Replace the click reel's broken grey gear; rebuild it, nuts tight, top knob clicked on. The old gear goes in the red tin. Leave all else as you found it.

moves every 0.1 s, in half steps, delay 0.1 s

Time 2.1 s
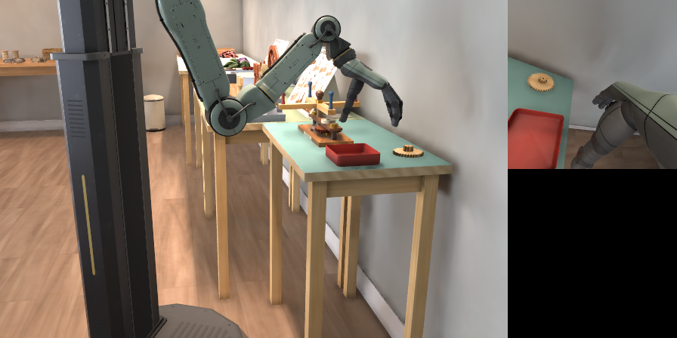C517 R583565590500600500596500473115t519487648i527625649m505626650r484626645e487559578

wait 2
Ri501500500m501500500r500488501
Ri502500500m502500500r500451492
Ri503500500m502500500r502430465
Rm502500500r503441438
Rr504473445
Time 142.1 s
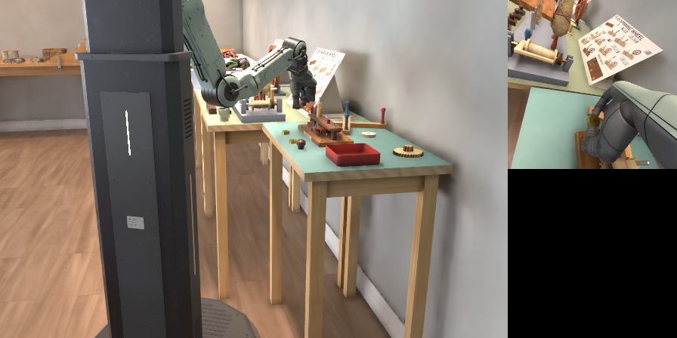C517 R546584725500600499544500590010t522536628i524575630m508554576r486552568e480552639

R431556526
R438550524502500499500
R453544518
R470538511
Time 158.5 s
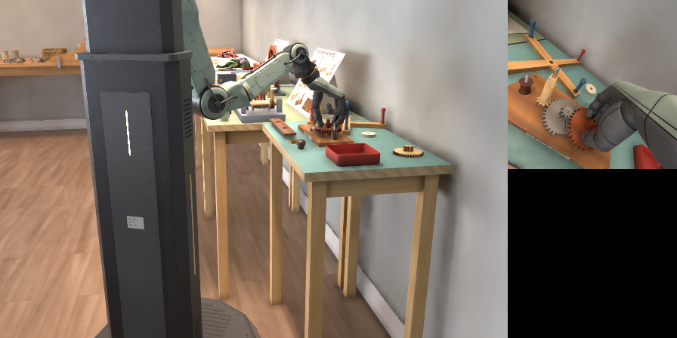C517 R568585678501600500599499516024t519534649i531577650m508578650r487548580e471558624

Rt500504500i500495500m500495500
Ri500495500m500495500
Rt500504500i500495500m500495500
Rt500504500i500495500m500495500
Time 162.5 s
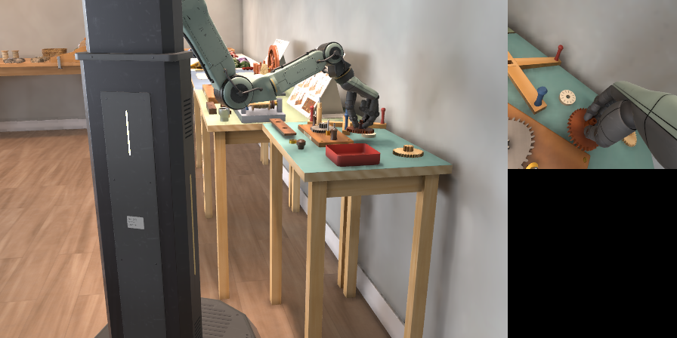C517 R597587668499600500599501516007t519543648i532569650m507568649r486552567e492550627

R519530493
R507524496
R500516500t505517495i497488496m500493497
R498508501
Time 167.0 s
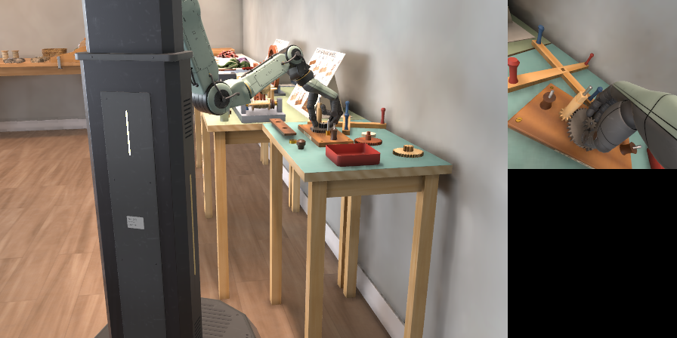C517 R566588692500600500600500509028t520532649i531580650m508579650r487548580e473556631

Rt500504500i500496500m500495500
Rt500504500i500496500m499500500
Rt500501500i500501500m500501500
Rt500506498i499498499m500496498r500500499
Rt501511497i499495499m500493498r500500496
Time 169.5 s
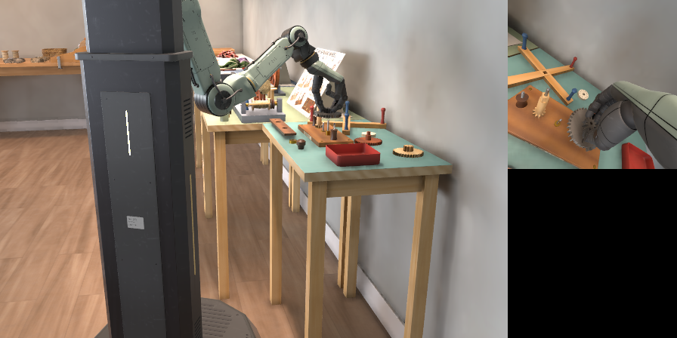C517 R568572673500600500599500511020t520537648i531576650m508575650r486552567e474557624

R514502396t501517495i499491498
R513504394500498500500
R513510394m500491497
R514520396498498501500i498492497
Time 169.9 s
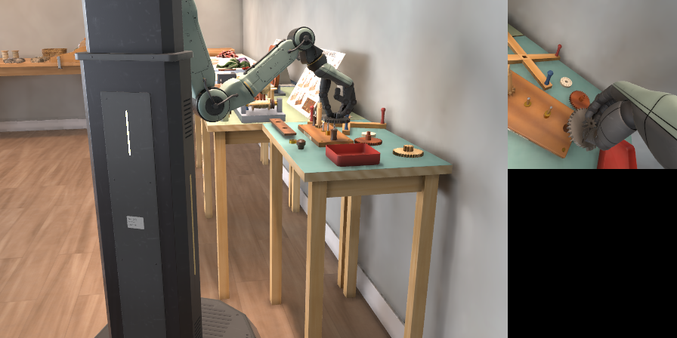C517 R571573649500600501599500513019t520537648i531575650m508575650r486552567e471559616

R514526398
R514528398499498498500
R512524405499498498500
R509522416498498501500
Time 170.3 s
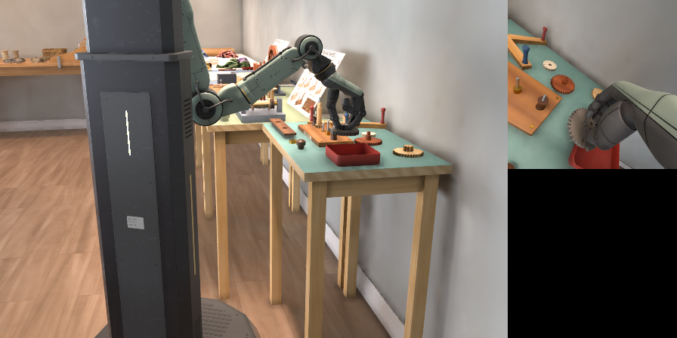C517 R574577629500600501599500515019t520537648i531575649m508575650r486552567e469560611

R507516438
R505510461
R502506479
R501502489t501514496i499494498m500493497
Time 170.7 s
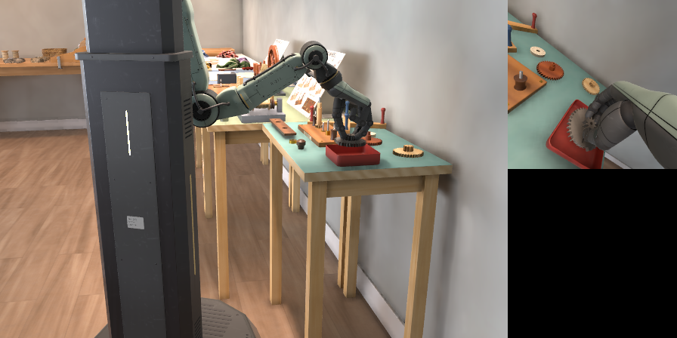C517 R576581614500600500599500516019t520537648i531575649m508575650r486552567e469560607

Rt501511497i499495498m500494497
R502500499
Ri498495499
hold
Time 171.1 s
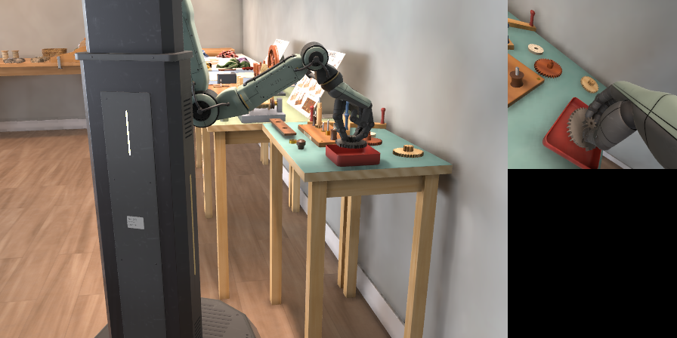C517 R576582613500600500599500516019t520537648i531576649m508575649r486552567e469560607

hold
R498510501
R498522501
R500532500
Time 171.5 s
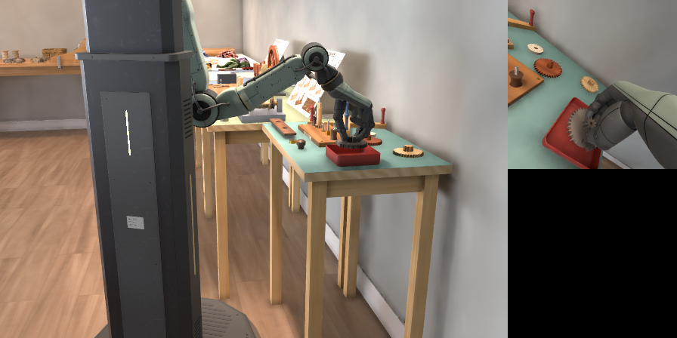C517 R576583613500600500599500516019t520537648i531576650m508575649r486552567e469560607

R500536500501498498500
R500530500
R500522500i499494498
R500516500
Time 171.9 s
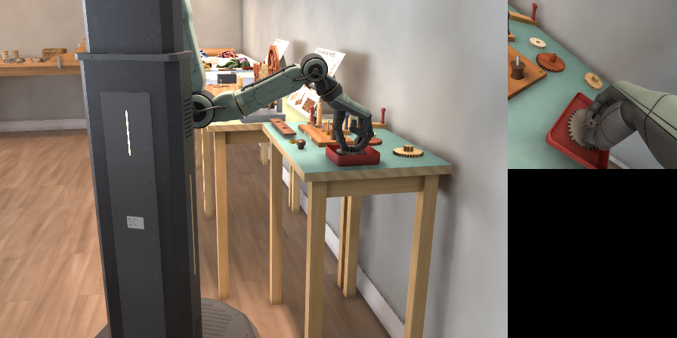C517 R576590613500600500599500517019t520537648i531576650m508575649r486552567e466560607

R500514500
R500508500m500494498
hold
hold
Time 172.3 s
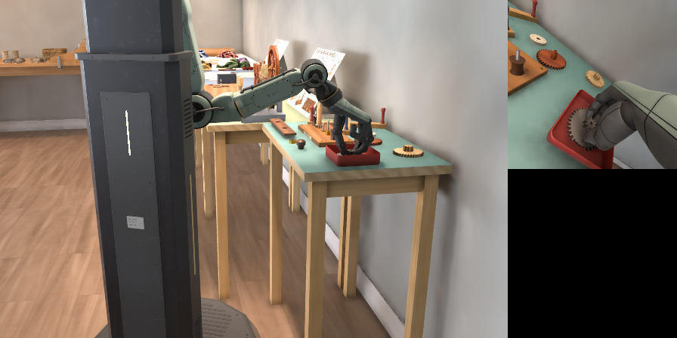C517 R576593613501600500599499516019t520537648i531576649m508575649r486552567e465560607

Rt500506499i499497499m500497499
R500498500t500499500i500499500m500499500
Ri500501500m500501500
hold
R500498500t500500499i500501500m500502500
Rt500499500i500501500
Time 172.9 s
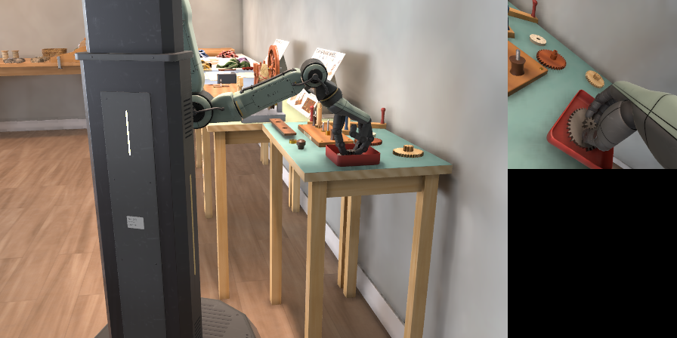C517 R576592613501600500599499516023t520535648i531577650m508577650r486552567e465560607

Rt500496500i500504500m500504500
Ri500504499m500504499
Ri500503500r500500501
Rm500502500r500498505
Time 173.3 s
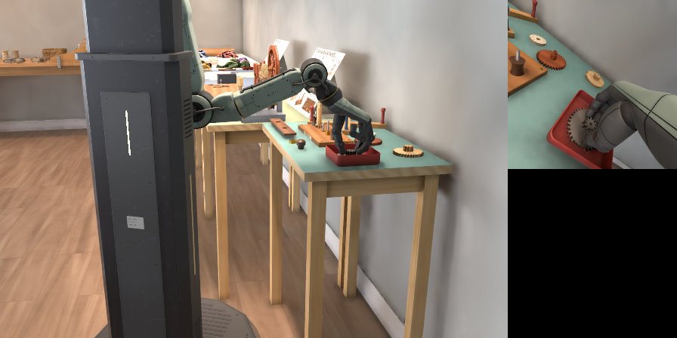C517 R576592613501600500599499516029t520532648i531581649m508580649r486552567e465560607

R500498500t500497501i500502501m500503501r500499506
R500484500t500494501i499504501m500505501r500499506
R502470501t500495500r500499506
R518464505i500503500r500498505
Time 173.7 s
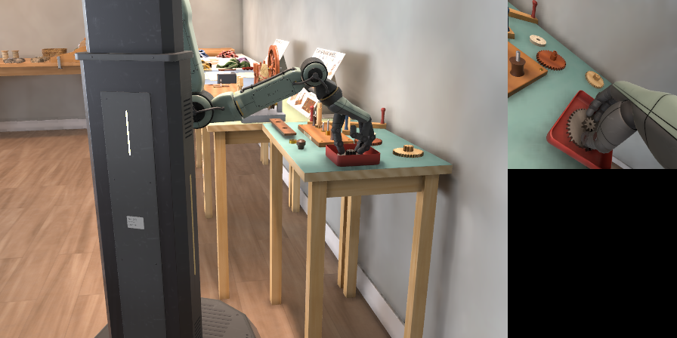C517 R576590613501600500599499516038t520527649i531584650m508585650r487550574e466560607

R536464510m500501500r500498504
R561474518501502502500
R584486524
R595490527500502500500r500500501
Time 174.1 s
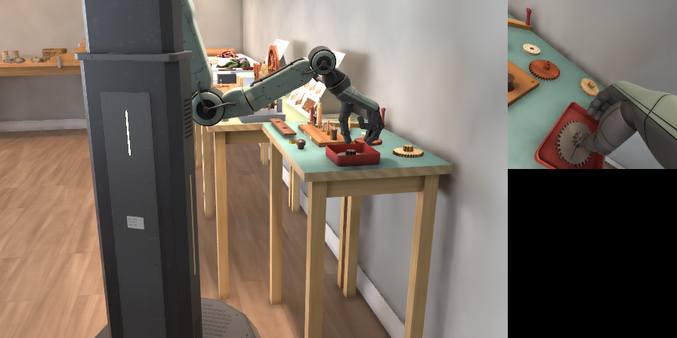C517 R584584616500600501599500516041t519526648i531586650m508586650r487548579e475558608

R598490530499502498500
R598488530499502498500
R598488528499502498500
R588490524
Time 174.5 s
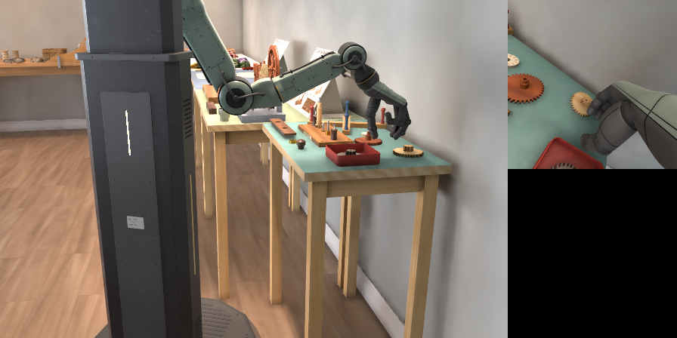C517 R608581623499600500599501514042t519526648i531586650m508587650r487548580e500547610

R573492523499502498500
R551494517
R529496508501502496500
R513498502
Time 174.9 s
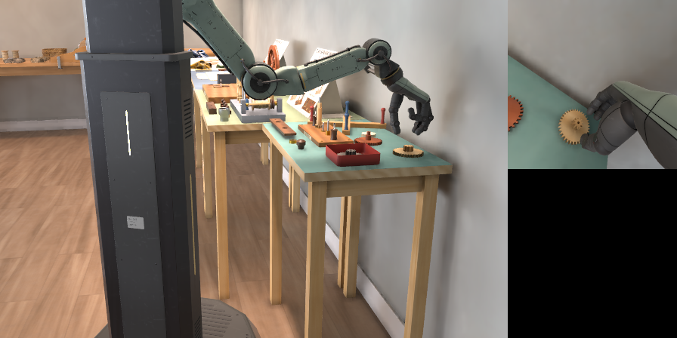C517 R622580627499600500599501513042t519526648i531587650m508587650r487548580e509541612

R506498500
R504500501
hold
hold
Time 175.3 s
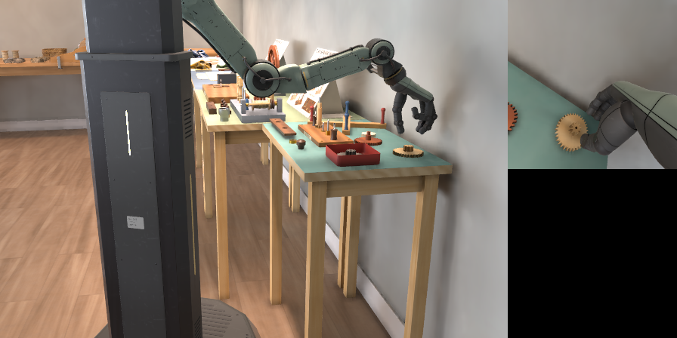C517 R624580627500600500599500513042t519526648i531587650m508587650r487548580e511540613

hold
R497514505
R499532511
R498548513498500501500
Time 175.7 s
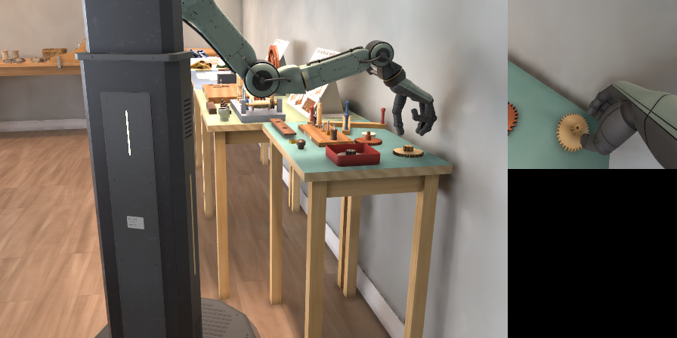C517 R624582628500600500599500513042t519526648i531587650m508587650r487548580e510540613

R498554513
R496546509
R499532502
R500516500
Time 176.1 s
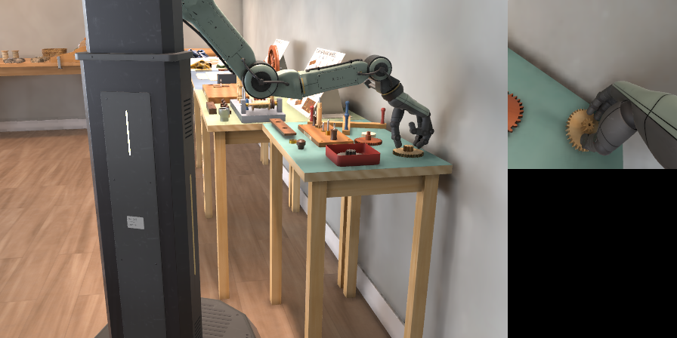C517 R624592630500600499599500513042t519526648i531587650m508587650r487548580e509541614

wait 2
Rt500501500i500498500m500498500
Rt500504500i500494500m500495500
Rm500495500
Rt500504500i500494500m500495500
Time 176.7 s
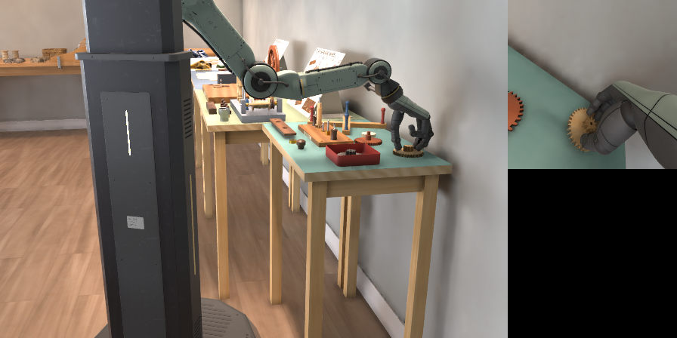C517 R624594630500600500599500513038t520527648i531584650m508585650r487548580e509541614

Rt500503500i500494500m500495500
Rt500503500i500494500m500495500
Rt500503500i500494500m500495500
Rt500504500i500494500m500495500
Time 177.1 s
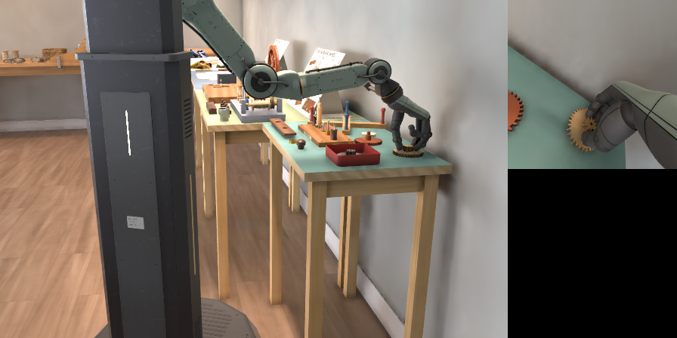C517 R624594630500600500599500513027t520531648i531577650m508578650r487548580e509541614

Rt500504500i500494500m500494500
Rt500503499i499498499m500498499
Rt501511497i498495497m500496497r500501497
Rt501518495i498493497m500493496r500500496
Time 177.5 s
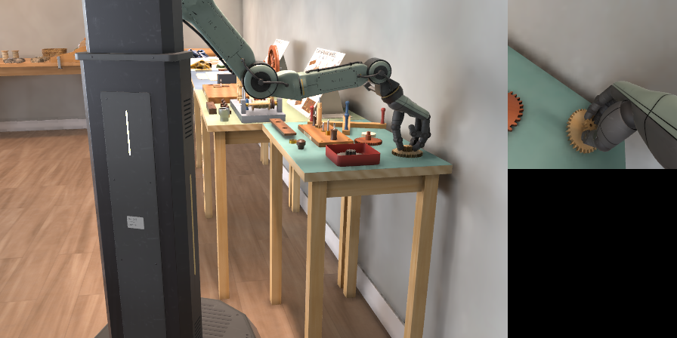C517 R624594630500600500599500513022t520532649i531572650m508574650r487548580e509541614

Rt502519495i499491497
Ri499490497m500492497r500500497
Ri498489497r500500497
Rr500500497
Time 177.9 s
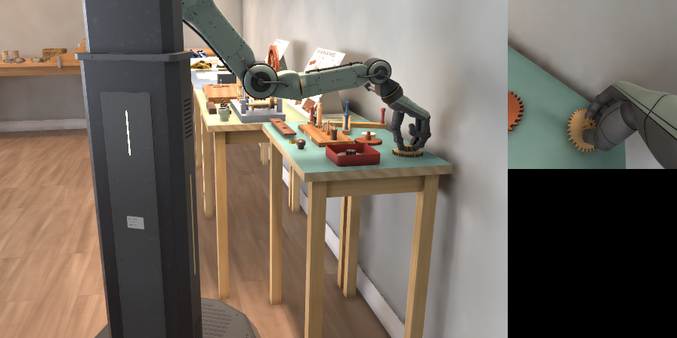C517 R624594630500600500599500513019t520535648i532573650m508573649r487549575e509541614

Rr500501497
Rr500501497
R498492501
R498486501r500501497
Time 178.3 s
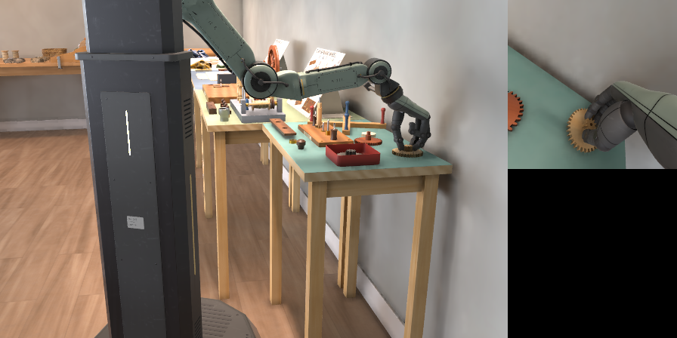C517 R624593630500600500599500513019t520535648i531572650m508573649r487549571e509541614

R495478506
R487474514
R472474531r500501498
R455476546
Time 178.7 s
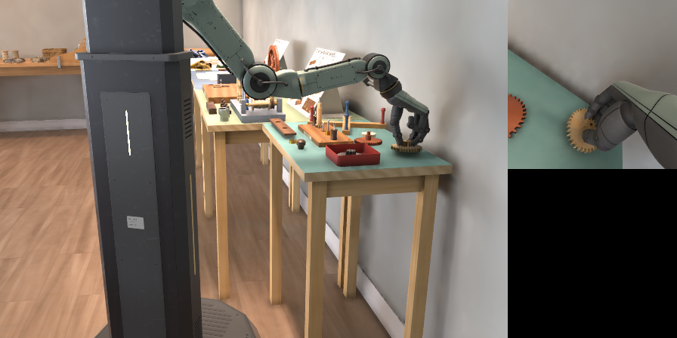C517 R622589632500600500599500513019t520535648i531572650m508573649r486550569e508542614

R442476560
R438476568
R435476571501498502500
R435478571
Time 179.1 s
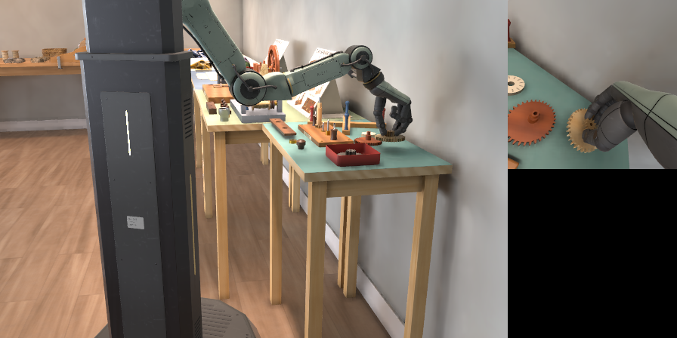C517 R609583646501600499599499513019t520535648i531572650m508573649r486551567e497548620

R435478571501498502500
R435476571
R433476569501498502500
R433476571
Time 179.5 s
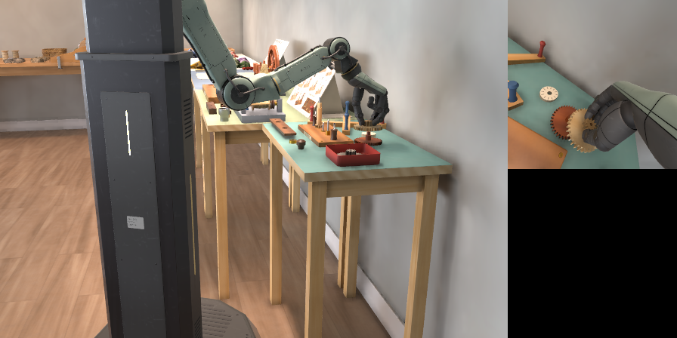C517 R595578661501600500599499514019t520535648i531572650m508573649r486551567e488552625

R435478571
R435480571501498502500
R433488571
R435494571
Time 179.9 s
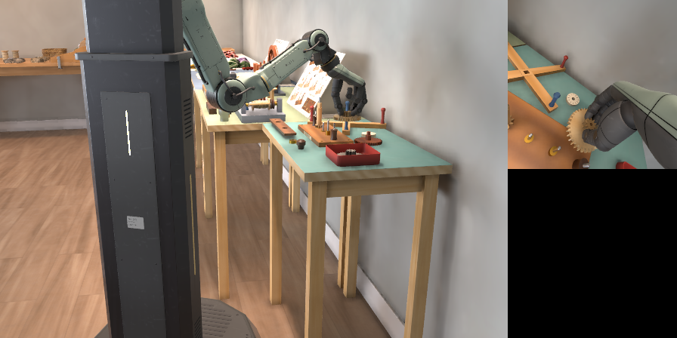C517 R580573677501600500599499515019t520535648i531572650m508573649r486551567e482553629

R441498563499498502500
R450504552
R467516537500498500500
R479528523
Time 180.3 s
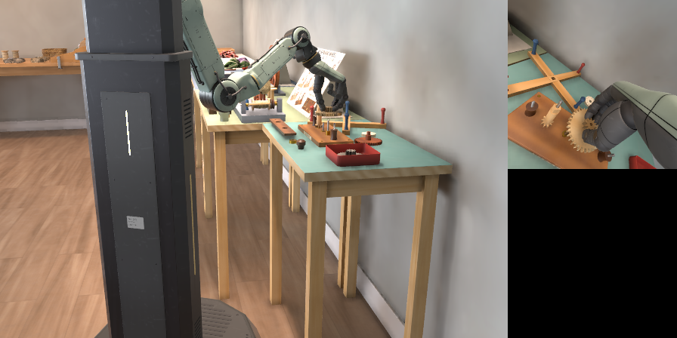C517 R568574689500600499599500516019t520535648i531572650m508573649r486551567e477554633

R491528511
R497520505
R500512500
R500506500
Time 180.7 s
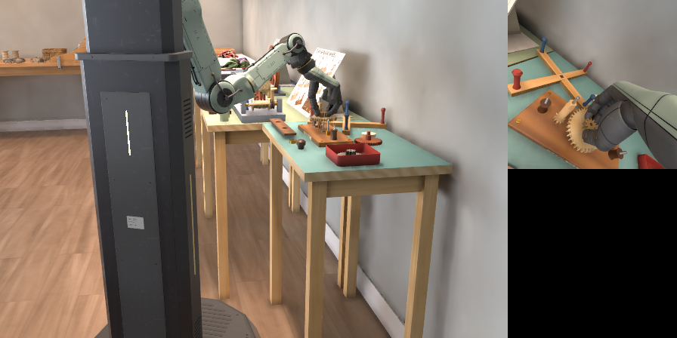C517 R566579692500600499599500516019t520535648i531572650m508573649r486551567e476555632

hold
hold
hold
R501502502504494501500
R501504504506490500500
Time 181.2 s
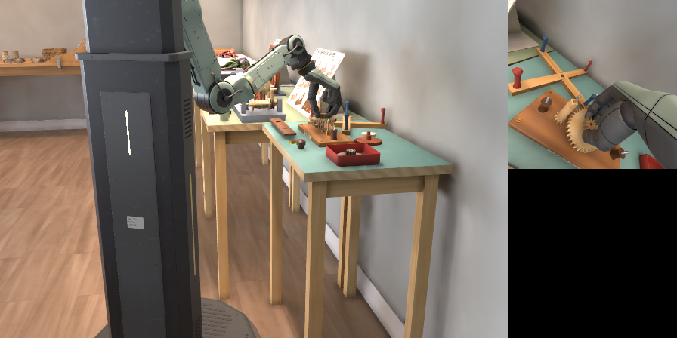C517 R566580692500600500599500516019t520535648i531572650m508573649r486551567e475555632

R501506502504492499500
R501506502502496499500
R500508500t503518495i498489496m499494498r500501500
R500508500
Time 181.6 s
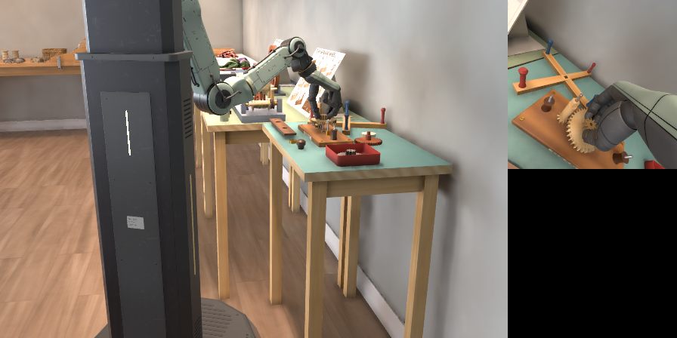C517 R566581692500600503598499522019t520535648i531572650m508573649r486551567e475556630

hold
hold
hold
R500508500
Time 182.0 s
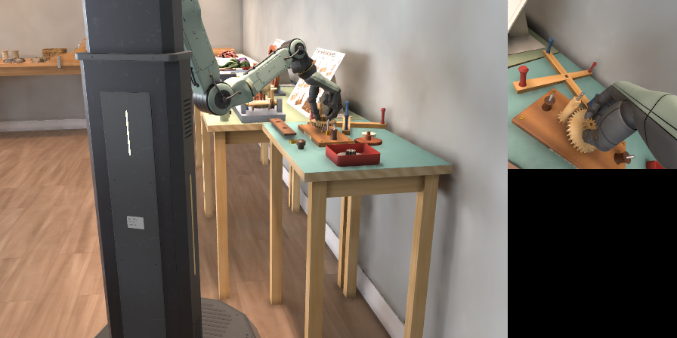C517 R566582692500600503598499522018t520535648i531572650m507573649r486552567e475556630

R500518500
R500522500
R500522500
R500520500
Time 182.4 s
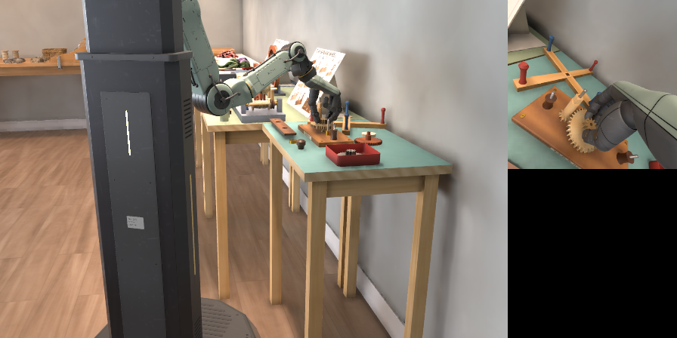C517 R566586693500600503598499522018t520535648i531572650m507573649r486552567e474556629

R500514500
R500506500
hold
hold
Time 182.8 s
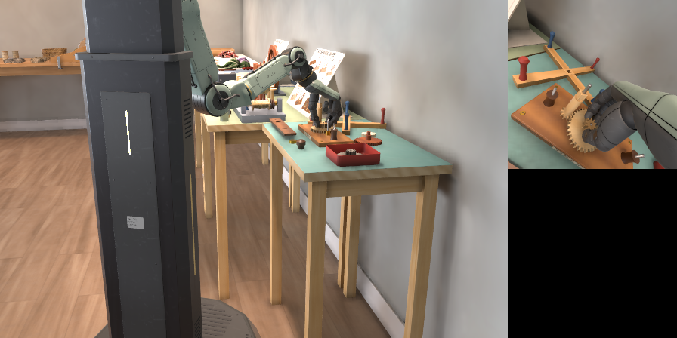C517 R566588692500600503598499522018t520535648i531572650m507573649r486552567e473556629

Rt501509498i499494498m500497499
Rt500499500i500499500m500499500
Ri500501500m500501500
hold
R500498500t500500499i500501500m500502500
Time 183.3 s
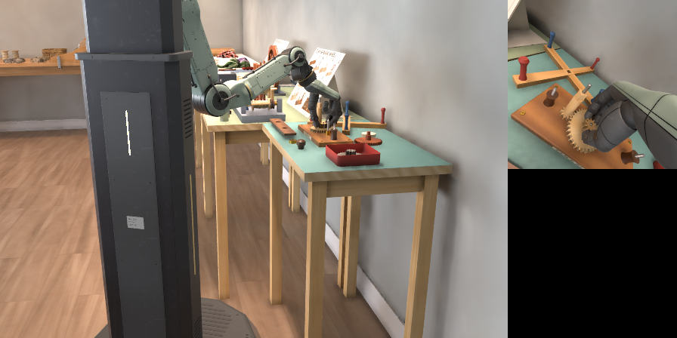C517 R566588692500600503598499522022t520533648i532574650m507574650r486552567e473556629

Rt500499500i500501500
R500494500t500495500i500505500m500506500r500500501
R500490500t500491500i500513499m500511500r500498505
R500486500t500492500i499513499m501511500r500499506
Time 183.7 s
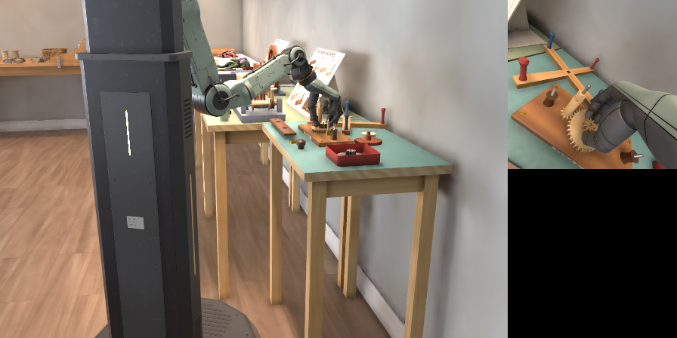C517 R566587692500600503598499522032t519528648i532579650m507580650r486551569e473556629

R500482500t500496500i499508499r500499506
R500480500t500500501i499502500m501502500r500499506
R500480500r500498505
R500488500r500498505
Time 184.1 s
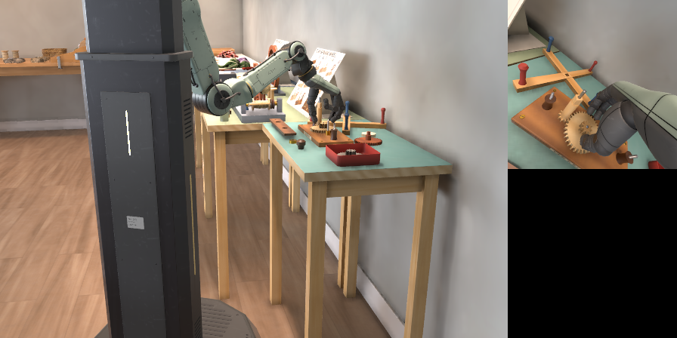C517 R566584692500600503598499522044t519524649i531587649m508587650r487550576e474556630

Rt500501500
hold
hold
R508492493t500504499i500498500m500497500
R520484484t500506500i500496500m500495500
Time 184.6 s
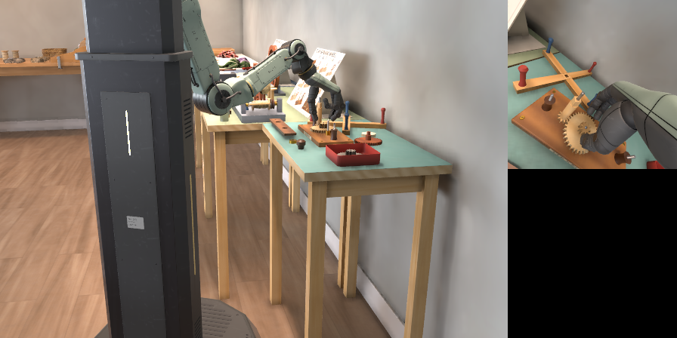C517 R566583692500600503598499522042t519525649i531587650m508587650r487548580e474556630

R535478471500502500500t500505500
R545474462t500503500i500496500m500497500
R544478464498502501500i500499500
R539484468t500507498i500497499m500496499r500500498
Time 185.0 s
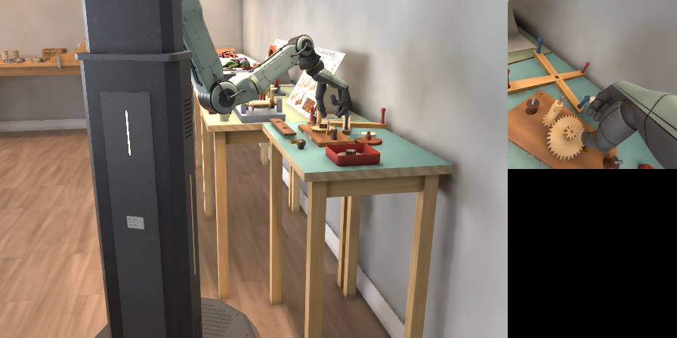C517 R573578687500600503598499521032t520531649i531583650m508582650r487548580e479554630

R541494467498502501500t499500500i500499500m500499500r500501500
R547504461t500504499i500498500m500498499r500500499
R561508451499504498500t500497501i500502501m500501501r500500501
R571512442i500500501
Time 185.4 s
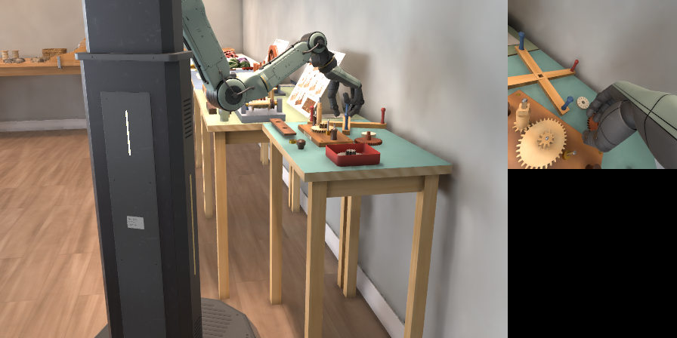C517 R583577679499600502598500520027t519534648i531581649m508580649r487549579e485552629

R567510443498504499500
R559508452i500499500
R541506467
R524504481500502500500
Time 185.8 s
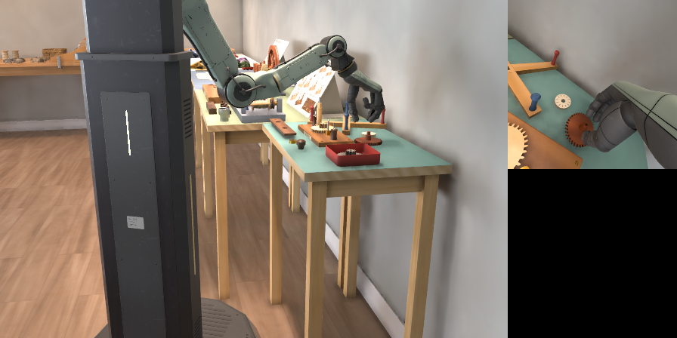C517 R598579667499600500599501517030t519532649i531581650m508581650r487548579e493549627

R512502490
R505500494
R501500498499500498500
hold
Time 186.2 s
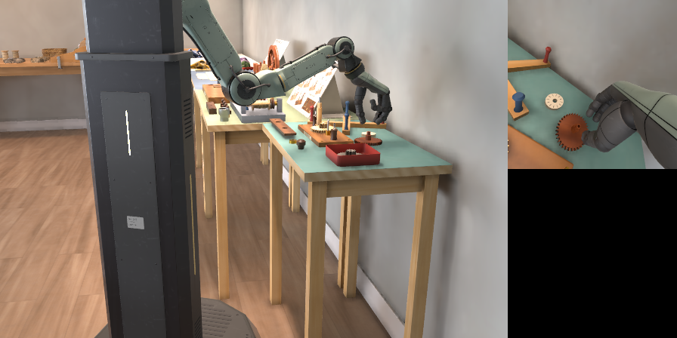C517 R601580664499600500599501516030t519532649i531581650m508581650r487548579e495548626

hold
R500516506
R497532511
R496548514
